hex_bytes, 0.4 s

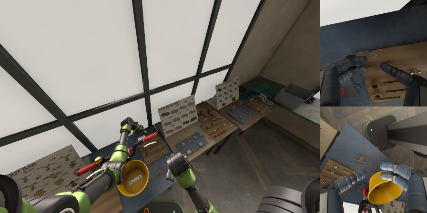R 59 714 186, -13 98 -16, -23 -19 -96, 26, tips 0 -22 130, 12 21 131, -12 21 131. L -179 873 508, 0 100 -1, 97 0 26, 26, tips 0 22 130, 12 -21 130, -12 -21 130. Base. Camera 1703, 0 69 72, 100 0 0

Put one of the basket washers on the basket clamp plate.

800800800800800800CA98008008008008008008008008007F47FC9927FB812801CAE800800800800800800800800800800800800
